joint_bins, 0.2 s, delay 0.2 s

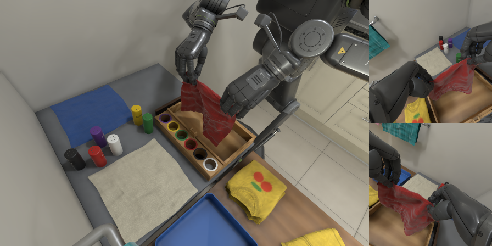R joints 46 11 -49 107 26 -85 51, 466 56 240, 0 27 -96, 96 26 8, 0, tips 15 48 121, 22 57 125, 4 57 124, -13 53 122, -28 55 109. L joints 71 61 -76 123 54 -68 76, 441 188 244, -4 -27 -96, -99 -9 7, 0, tips 15 -47 121, 17 -59 126, 4 -54 124, -12 -51 122, -28 -53 109. Torso joints 397. Base. Camera 755 425 608, -37 -50 -78, -86 50 8

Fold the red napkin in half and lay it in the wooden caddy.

128 128 128 128 128 128 128 0 128 128 128 128 128 128 128 128 128 128 128 128 128 128 128 128 128 128 128 128 128 128 0 128 128 128 128 128 128 128 128 128 128 128 128 128 128 128 128 128 128 128
